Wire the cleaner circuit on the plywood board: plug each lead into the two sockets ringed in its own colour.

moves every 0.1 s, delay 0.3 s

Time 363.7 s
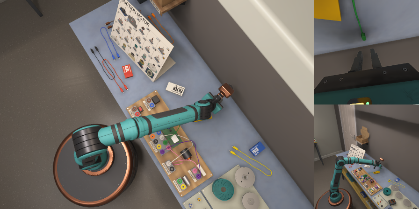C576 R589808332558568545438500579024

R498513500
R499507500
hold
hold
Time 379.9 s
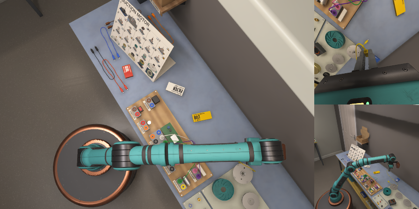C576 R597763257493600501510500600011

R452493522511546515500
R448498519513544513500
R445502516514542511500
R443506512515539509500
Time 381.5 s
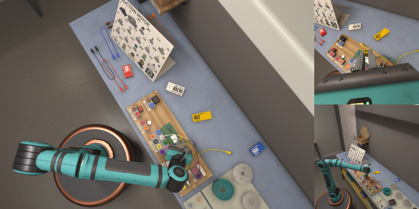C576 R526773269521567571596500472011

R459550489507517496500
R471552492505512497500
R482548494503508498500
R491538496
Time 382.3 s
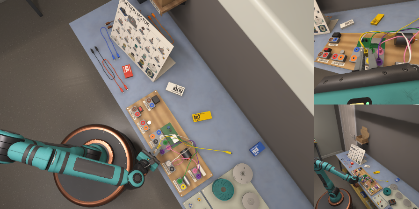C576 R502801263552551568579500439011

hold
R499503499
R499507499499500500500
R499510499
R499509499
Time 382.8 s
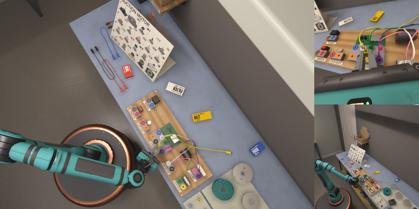C576 R501804263552552568579500439011

R499508499
R499507499
R500507500
R500507500
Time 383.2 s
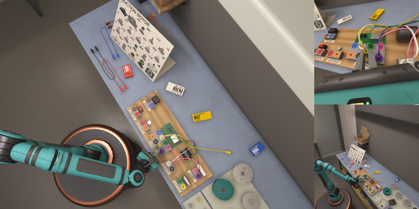C576 R501807263552552568580500439011

R500509500
R500510501
R500511501
R500509501
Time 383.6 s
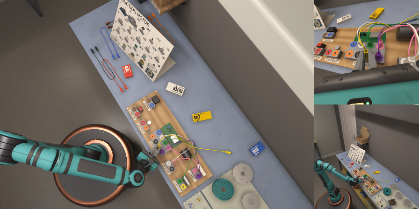C576 R501809263552552568579499439011

hold
hold
R499503501499500501500
R499498500500500500500
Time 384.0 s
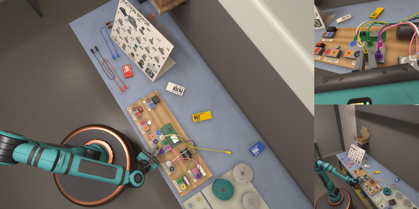C576 R501810263553551568579500439011

hold
R499497500
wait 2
R499499499
hold
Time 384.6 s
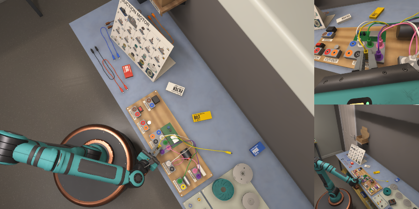C576 R501810263553551568579499439011

hold
R499499500500500500500
R499499500500500500513
hold
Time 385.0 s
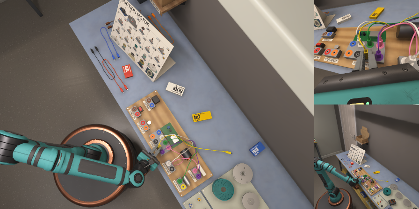C576 R501810263553551568579500439011

hold
hold
R498497497
R495492494
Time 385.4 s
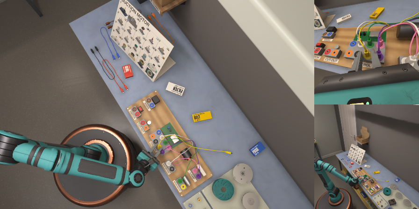C576 R501810263553551568579500439024

R491484487499499501500
R488475479498497502500
R491468473495493504500
R500465472491488506500
R514465476486482509500
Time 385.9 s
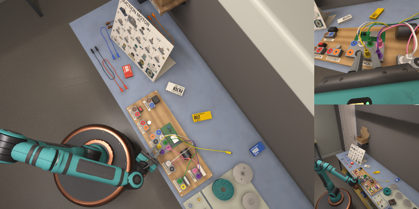C576 R500807261552552568580500440024

R530469482480477511500
R543474488476472511500
R552479493473470510500
R556484496471468507500
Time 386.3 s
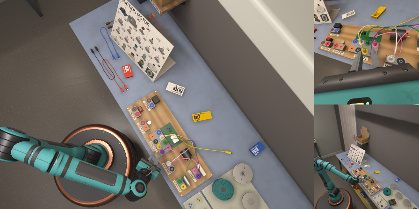C576 R500796252538563568587500452024

R560488498470468505500
R562492500469467502500
R564495501468466498500
R566498502467465495500
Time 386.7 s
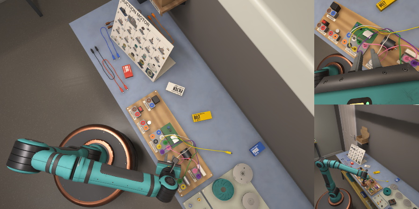C576 R518789250508585552599500485024

R567500502467465491500
R569502503468465488500
R569504504470465484500
R569506504471464481500
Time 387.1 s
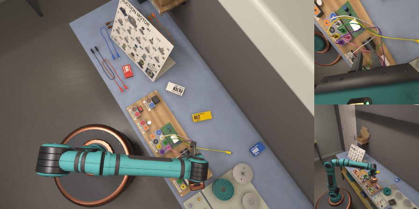C576 R540788250496598517597500525024

R568508504473464478500
R567509504476465475500
R565511504479466473500
R561513503482467472500
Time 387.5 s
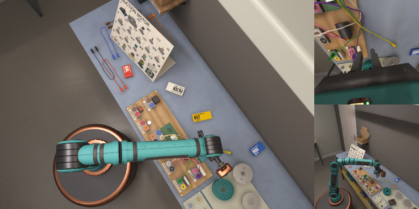C576 R564790252513598483578500563024

R556516503486468472500
R548519502489471474500
R538523501493477478500
R527524501496483483500
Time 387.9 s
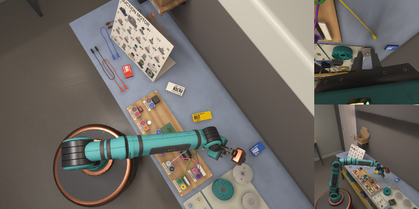C576 R586794253550582472548501588024

R515522501499489489500
R506517500500494494500
R500509499
hold
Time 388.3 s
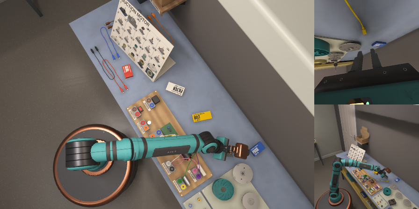C576 R600801255573565482523501597024

hold
hold
hold
R499508500500501500500
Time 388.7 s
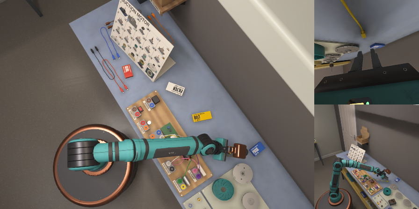C576 R601805254576563485520500598024

R498518501500503500500
R498528502500504500500
R498530502500504500500
R498525501
R498520500
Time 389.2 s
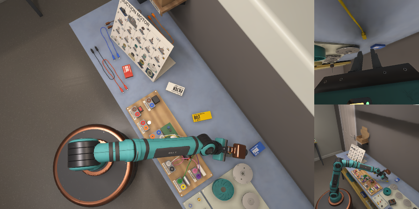C576 R601807254576563484521500598024

R499512500
R499507500
hold
hold
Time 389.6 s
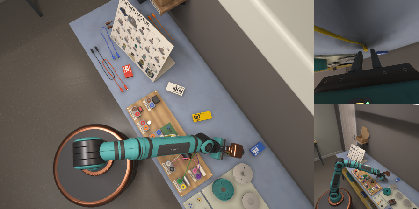C576 R600817255575563481524500597024

hold
R499500500500501500476
hold
hold
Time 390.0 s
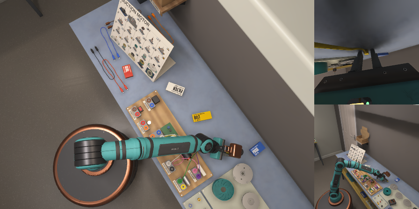C576 R600819255575563481524500597024

R499500500
hold
hold
R499493500
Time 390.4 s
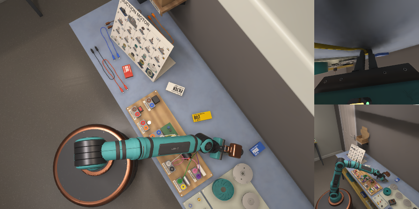C576 R600819255575563481525500597011

R498484499500501501500
R495468497501505503500
R491455494502511506500
R486447490505520511500
R480445486507528515500
R474449482511534519500
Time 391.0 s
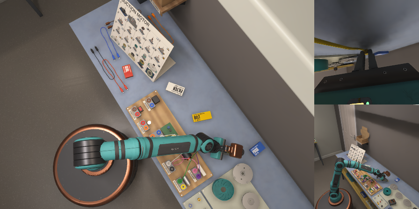C576 R600815255574564480526500596011

R469454480514537520500
R466458477517540520500
R463462476520541519500
R460465474523542517500
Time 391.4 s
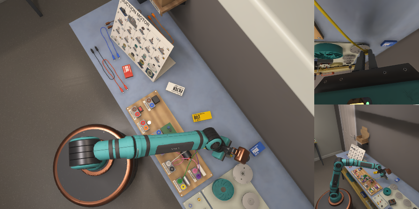C576 R595798250556576467552499586011

R458469472526543515500
R456473471528543512500
R455478470529543509500
R454483470530543505500
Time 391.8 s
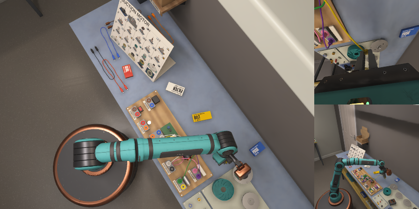C576 R583785243522592468585498553011

R453487469530543501500
R452491468529543497500
R451496468528542493500
R451501469526540490500
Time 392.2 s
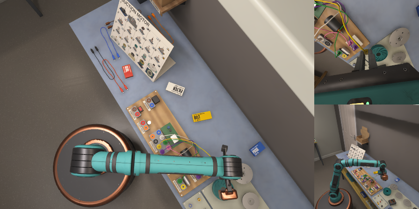C576 R569778233501600495600499505011

R452507469524539487500
R453514470521537485500
R456523471518535485500
R462535476513529486500
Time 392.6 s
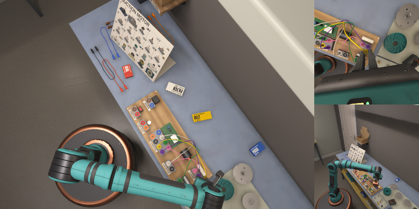C576 R553776223513596526590500457011

R470547480509523489500
R480553487505515492500
R488550492503509496500
R494540496501504498500
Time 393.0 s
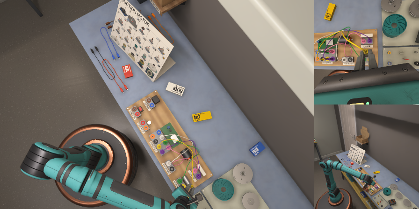C576 R539783213542583536565500424011

R497528498
R497515499
R498505500
hold
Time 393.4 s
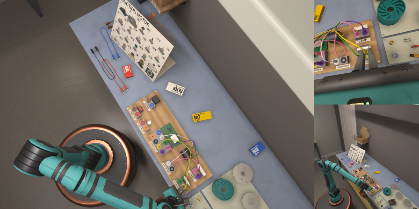C576 R534800209553578534554500416011

hold
hold
R499503499
R499507499
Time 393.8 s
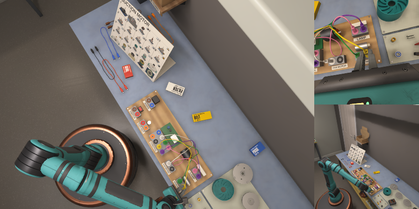C576 R534804209553578534554500416011

R499510499501500499500
R499508500
R499507500
R500506500
R500507500
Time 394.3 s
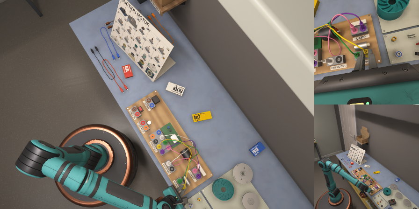C576 R534807209553578534554500416011

R500507500
R500509500
R500510500
R500510501
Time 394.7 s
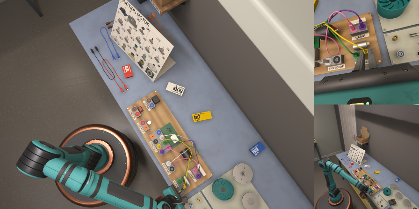C576 R534809209553577534554500416011

R500508501
R500507501499500501500
hold
hold
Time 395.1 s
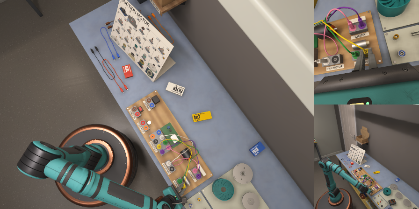C576 R534811209554577535554500416011

hold
R500502501500500501500
R499498500500500500500
R499497500
hold
hold
R499497500500500499511
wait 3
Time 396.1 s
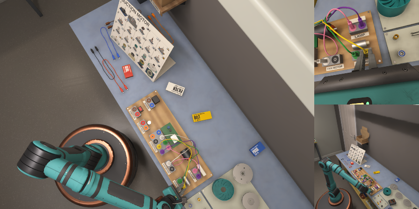C576 R534811209554577534554500416011

R497496499
R493490497
R487479493
R481467488
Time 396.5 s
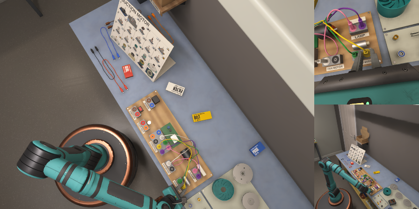C576 R534810209554577534554500416022

R476455485499500502500
R473443483498500504500
R478437487495500508500
R487437492492500512500
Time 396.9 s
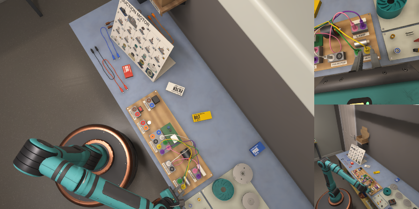C576 R530803207554577534554500416022

R497443499490500515500
R504450502491500515500
R504459503493500512500
R503469502496500507500
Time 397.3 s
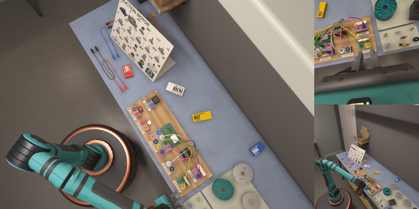C576 R523783203546584530554500416022

R500480501498500504500
R499489500499500501500
hold
hold
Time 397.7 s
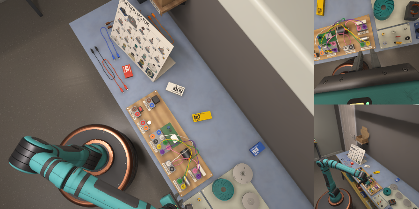C576 R525770203535591522554500416022

hold
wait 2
B501502500
B506510500
B512521500
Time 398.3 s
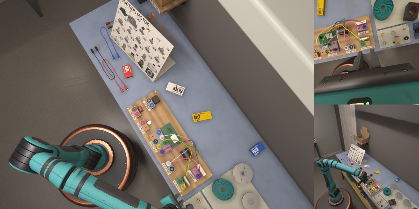C576 R525769204534591522554500416022

R498498502 B519532500
B524542500
B529550500
B533556500
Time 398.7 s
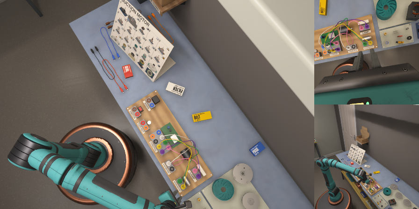C576 R522769209534591522554500416022

B535559501
B535560501
B534559501
B533555500
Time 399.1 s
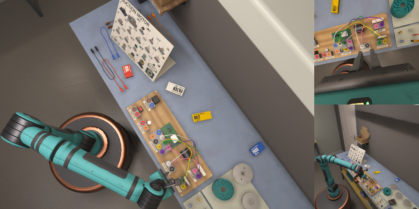C576 R512768230534591522554500416022

B530550500
B525542500
B519533500
B513522500
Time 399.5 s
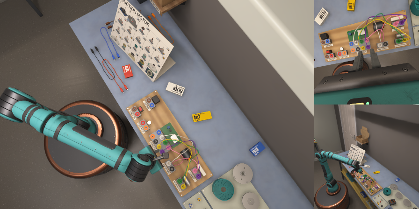C576 R501768255534591522554500416022

B506511500
hold
hold
hold
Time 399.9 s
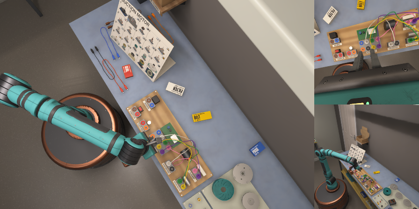C576 R495768268534591522554500416022

hold
hold
hold
hold
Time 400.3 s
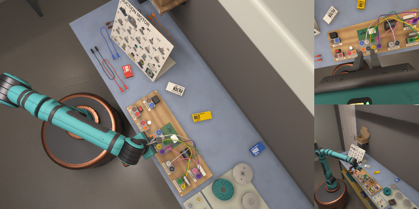C576 R495769268534591522554500416022

R496500507499498501500
R492502515498495503500
R485505530496490506500
R480507543494485508500
R474510558492480510500
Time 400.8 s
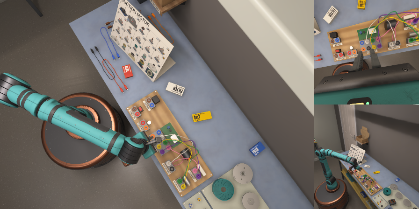C576 R494769269533592522555500416022

R470512567490477511500
R467513572488475511500
R467513573487474511500
R468513572486474510500
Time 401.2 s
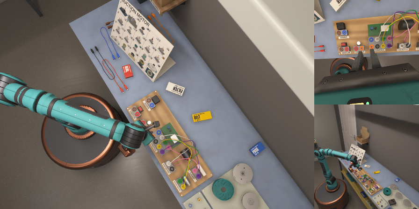C576 R488772284521596519569500427022

R469513570486475509503
R470513568486476507500
R471513567487477506500
R472512566487477505500
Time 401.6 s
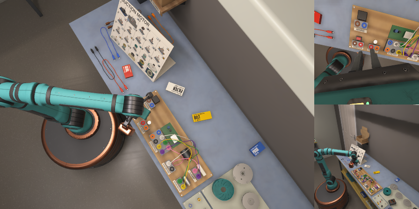C576 R477777308505600507587499451022

R473512565487478504500
R474512564487478503500
R473512563487479502500
R474513562487479501500
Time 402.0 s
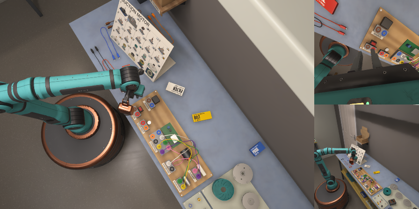C576 R468781331498600491597500476025

R474512562487479500500
R474513563486478500500
R473513564486478499500
R473515566486477498500
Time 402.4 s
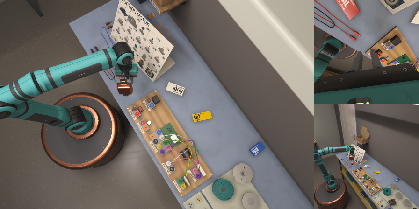C576 R459786352501597474600499501025

R472516568486477496500
R472517569486477495500
R472519569487477494500
R474521566488478494500
